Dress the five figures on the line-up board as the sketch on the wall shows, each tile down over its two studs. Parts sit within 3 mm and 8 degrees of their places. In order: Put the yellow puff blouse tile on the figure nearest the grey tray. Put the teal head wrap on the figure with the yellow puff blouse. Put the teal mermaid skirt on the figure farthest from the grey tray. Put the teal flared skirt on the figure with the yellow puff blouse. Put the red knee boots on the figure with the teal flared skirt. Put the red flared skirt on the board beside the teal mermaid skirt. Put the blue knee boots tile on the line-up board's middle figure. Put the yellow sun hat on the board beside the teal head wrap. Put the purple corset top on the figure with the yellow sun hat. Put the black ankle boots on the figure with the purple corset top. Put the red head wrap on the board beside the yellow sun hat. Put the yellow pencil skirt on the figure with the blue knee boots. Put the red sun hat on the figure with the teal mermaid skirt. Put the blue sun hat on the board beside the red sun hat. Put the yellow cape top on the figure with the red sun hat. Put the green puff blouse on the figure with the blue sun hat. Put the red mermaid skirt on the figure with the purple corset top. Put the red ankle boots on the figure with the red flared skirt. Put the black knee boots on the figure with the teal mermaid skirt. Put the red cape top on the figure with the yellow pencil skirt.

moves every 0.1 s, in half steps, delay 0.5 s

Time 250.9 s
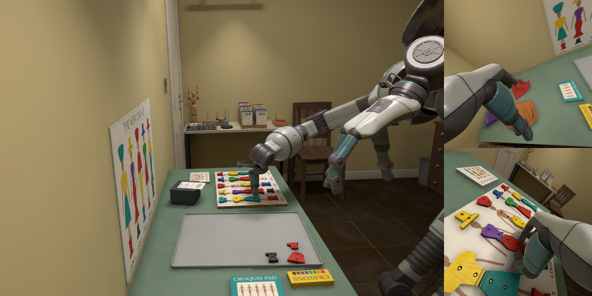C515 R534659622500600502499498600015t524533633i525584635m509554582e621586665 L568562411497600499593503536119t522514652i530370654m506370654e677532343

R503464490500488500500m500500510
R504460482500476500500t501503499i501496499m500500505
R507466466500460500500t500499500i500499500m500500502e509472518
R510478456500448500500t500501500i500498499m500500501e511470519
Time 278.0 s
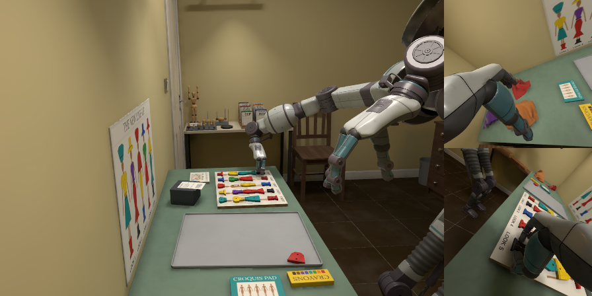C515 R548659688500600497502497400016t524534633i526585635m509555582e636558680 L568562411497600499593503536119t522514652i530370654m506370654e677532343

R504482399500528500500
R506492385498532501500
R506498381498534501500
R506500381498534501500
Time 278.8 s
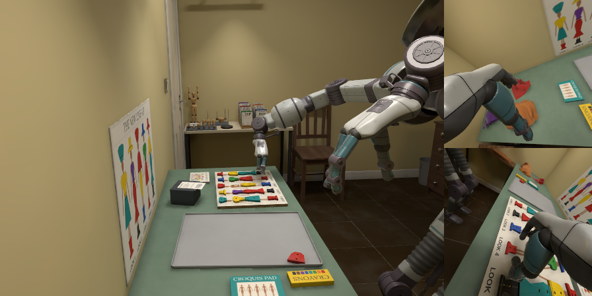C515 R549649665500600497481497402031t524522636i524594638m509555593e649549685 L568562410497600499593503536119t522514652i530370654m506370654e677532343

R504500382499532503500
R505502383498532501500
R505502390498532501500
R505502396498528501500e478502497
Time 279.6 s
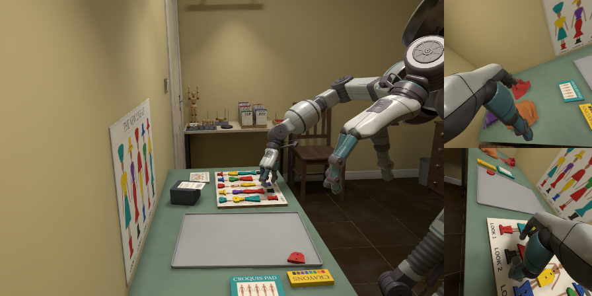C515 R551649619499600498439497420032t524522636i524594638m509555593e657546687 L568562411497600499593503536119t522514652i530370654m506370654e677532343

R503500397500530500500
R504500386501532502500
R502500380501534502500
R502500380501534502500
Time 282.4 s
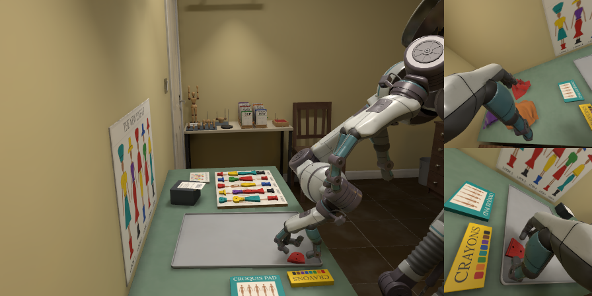C515 R556657489497600501406497534032t524522636i524594638m509555593e587616593 L568561411497600499593503536119t522514652i530370654m506370654e677533343

R500514500
R500518500
R500516500
R500514500
R500512500t500501497i500498497
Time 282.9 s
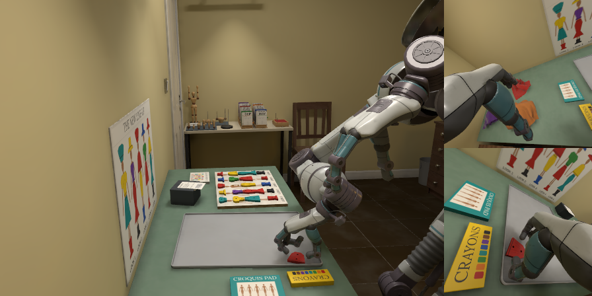C515 R556657489497600501406497534032t524522636i524594638m509555593e587617593 L568562411497600499593503536119t522514652i530370654m506370654e677533343

R501512502t500503499i500498499
R499514503t500505499i500495499m500500497
Rt501506499i501494499m500499496
Rt501505499i501494499m500500496
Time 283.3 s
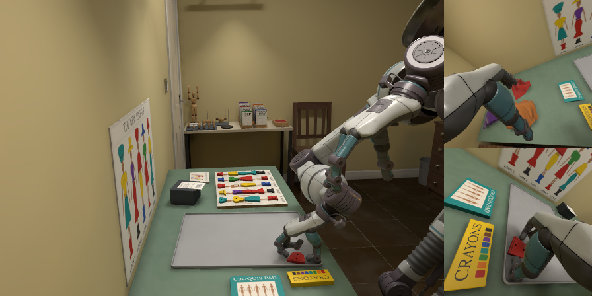C515 R556660489497600501406497533032t524522636i524594638m509555593e588617594 L568562411497600499593503536119t522514652i530370654m506370654e677533343

R502510499m500500496
Rt501506499i501494499m500500496
Rt500506499m500500496
hold
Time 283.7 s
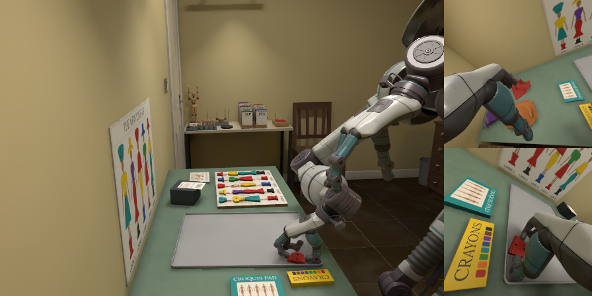C515 R556661489497600501406497534027t524526633i524592636m509555591e589618594 L568561411497600499593503536119t522514652i530370654m506370654e677533343

Ri501494499m500500496
hold
R500506500m500500496
R500496500
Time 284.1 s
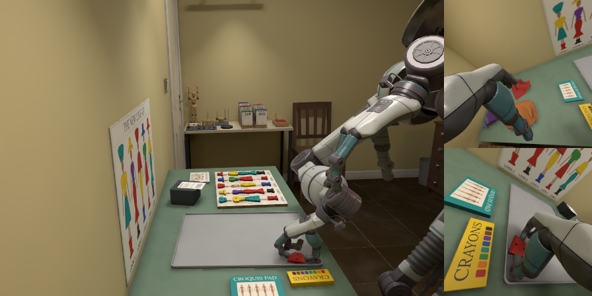C515 R556661489497600501406497534024t524527633i525590635m509554585e589618594 L568562411497600499593503536119t522514652i530370654m506370654e677533343

R499484503m500501498e492490503
R497464510500496500500e486480514
R492450524500492500500e484470531
R485452552500482500500e490460572
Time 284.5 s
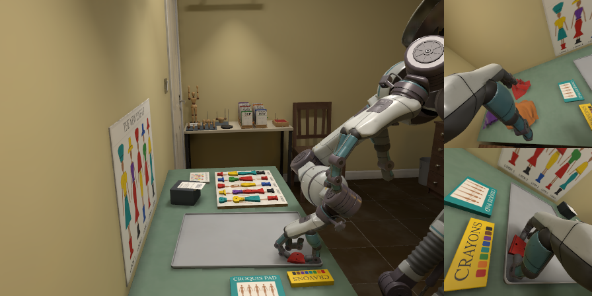C515 R556661489497600501406497534024t524527632i525590635m509554581e589618594 L568562411497600499593503536119t522514652i530370654m506370654e677533343

R476458581500472500500e499448611
R471474604500464500500e515438643
R470486611499460498500e530432655
R468494613499460498500e545426656
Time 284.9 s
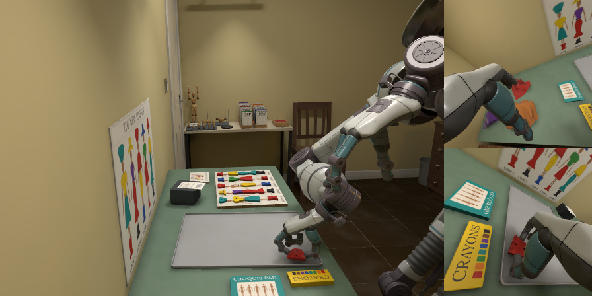C515 R556657490497600501405497532025t524527633i525590635m509555579e588616595 L567562410497600499593503536119t522514652i530370654m506370654e677532343

R468498613497460499500e558424649
R468500613497460499500e566420642
R471502615497460499500e572420631
R467498616497460499500e576416617
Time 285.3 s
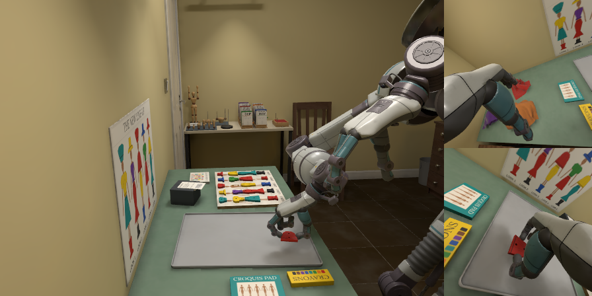C515 R551649509496600501400496509025t524527633i525590635m509555579e589603621 L567562411497600499593503536119t522514652i530370654m506370654e677532343

R467500616497460499500e578418604
R466500614497460499500e575418590
R468502613497460499500e569422575
R467500616497460499500e563422563
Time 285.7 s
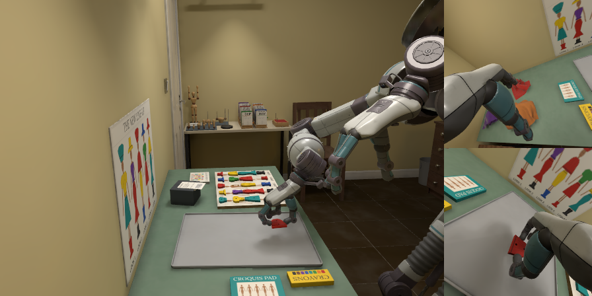C515 R545649528496600500401497484025t524527633i525590635m509555579e597592643 L568562411497600499593503536119t522514652i530370654m506370654e677532343

R467502616497460499500
R467500610497462499500
R469500603497464499500
R471500597500466500500e520450520
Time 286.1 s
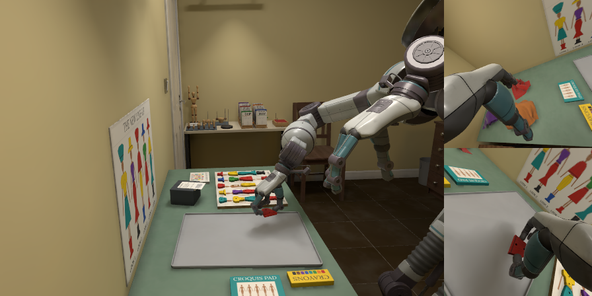C515 R538649553497600499411497455025t524527633i525590635m509555579e615572667 L568561411497600499593503536119t522514652i530370654m506370654e677532343

R472502595500468500500e514460514
R472500593500468500500
R472500595499466498500
R473500597499464498500
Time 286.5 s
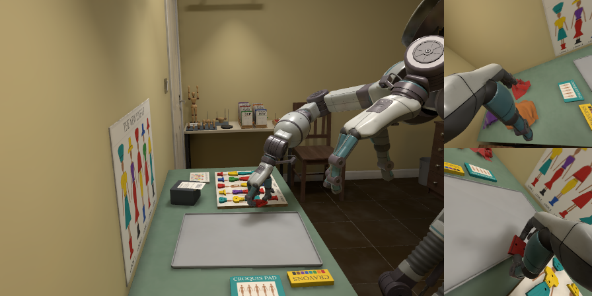C515 R533649572497600498424496435025t524527633i525590635m509555579e623562674 L568562411497600499593503536119t522514652i530370654m506370654e677532343

R470500600499462498500
R469500604500460500500
R467500610500460500500
R468500611500460500500
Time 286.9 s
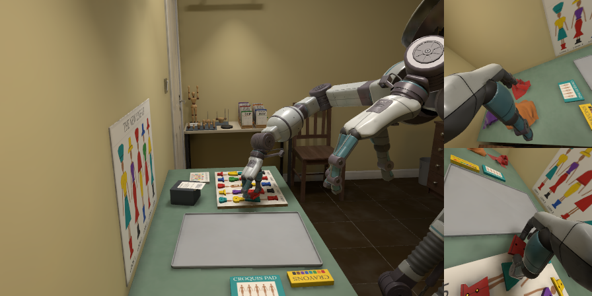C515 R527649591497600497441496420025t524527633i525590635m509555579e626554677 L568562410497600499593503536119t522514652i530370654m506370654e677532343

R468500611501460497500
R468502607501460497500e444514469
R470508596502464499500e441512466
R475516579504470499500
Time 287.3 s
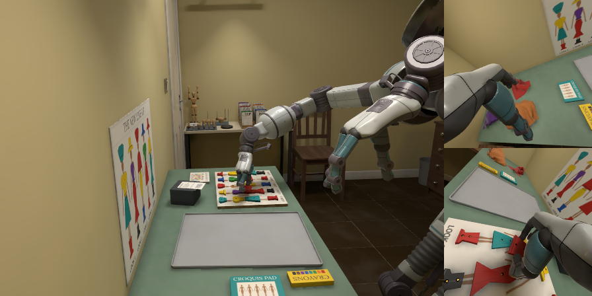C515 R521649612498600496464496407025t524527633i525590635m509555579e627557677 L568562411497600499593503536119t522514652i530370654m506370654e677532343

R487524552504480499500
R494528525504490499500
R498524507
R498514501
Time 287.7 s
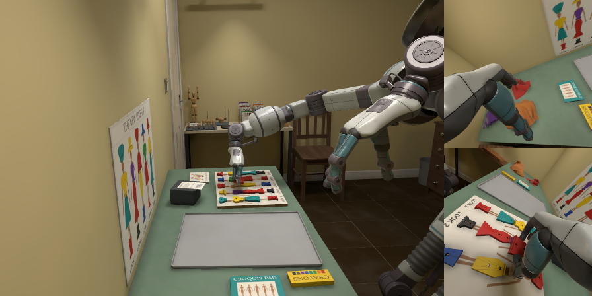C515 R515649634499600495490495401025t524527633i525590635m509555579e620561673 L568562411497600499593503536119t522514652i530370654m506370654e677532343

R500506500
hold
hold
R500506500500498500500
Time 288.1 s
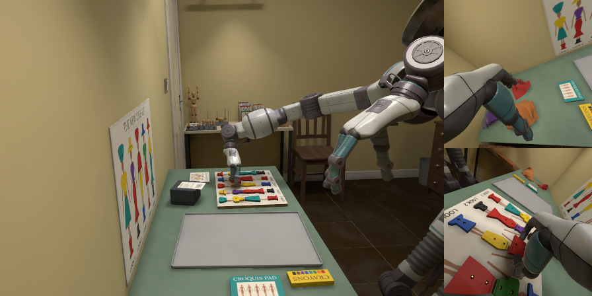C515 R512654643500600495502495400025t524527633i525590635m509555579e612564667 L567562411497600499593503536119t522514652i530370654m506370654e677532343

R500512500500496500500
R500514500
R498510501
R501508502
R500510500t501506499
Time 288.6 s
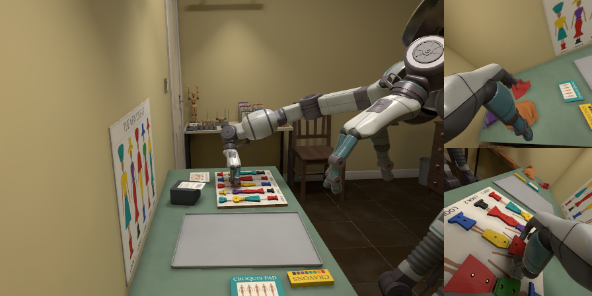C515 R512655643500600496502496400025t524527633i525590635m509555579e611565667 L568562411497600499593503536119t522514652i530370654m506370654e677532343

R500510500
R501510502
hold
hold
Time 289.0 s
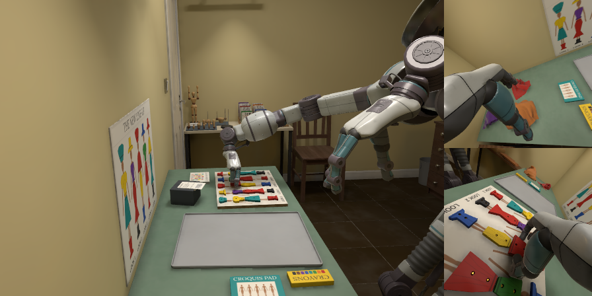C515 R512657643500600496504496400025t524527633i525590635m509555579e610566666 L567562411497600499593503536119t522514652i530370654m506370654e677532343

hold
Rt501503499i500497499
Rt500499500i500499500
Ri500501500
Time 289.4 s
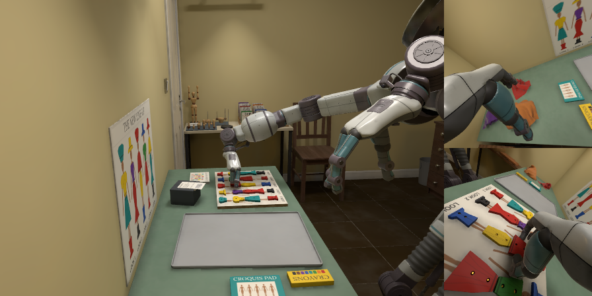C515 R512658643500600497504497400025t524527633i525590635m509555579e610567665 L568562410497600499593503536119t522514652i530370654m506370654e677532343

Rt500499500
Rt500498500i500501500
Ri500501500
Rt499495503i499503504
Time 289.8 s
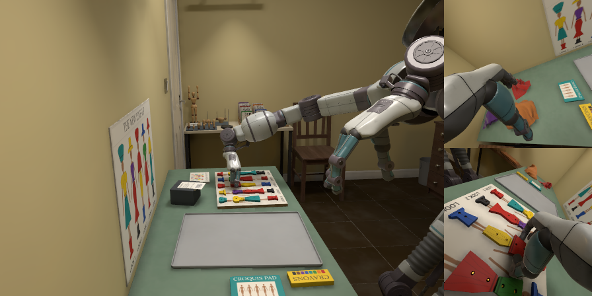C515 R512658643500600497504497400025t524527633i525590635m509555579e610566666 L568562410497600499593503536119t522514652i530370654m506370654e677532343

Ri499503504
Rt500494504i500501502
Rt500496502
R499504503i500500499
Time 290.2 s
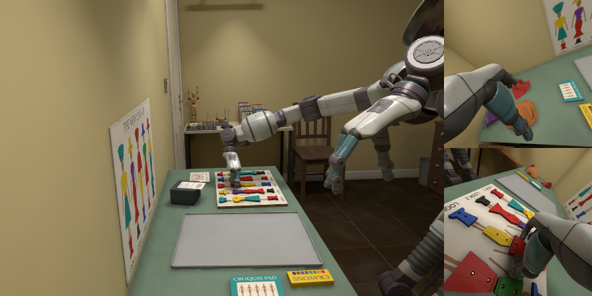C515 R512658643500600497504497400026t524527633i525592635m509555579e610566666 L568562410497600499593503536119t522514652i530370654m506370654e677532343

R499492504t500497501i500500499
R499478504t501492507i499503505m500499505
R501462502t498490511i498505510m500500507
R504446499t498494512i498505514m500500507e512472515
